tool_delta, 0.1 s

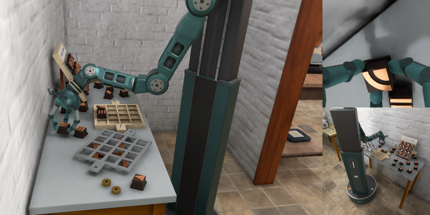R -340 591 1060, -18 98 -11, 79 21 58, 38, tips 0 -28 152, 23 13 152, -24 14 152. Base. Camera 637, 4 41 91, 100 -9 0

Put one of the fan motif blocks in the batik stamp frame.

R507505476500500498485t500509497i489494496m511494496 B500500500
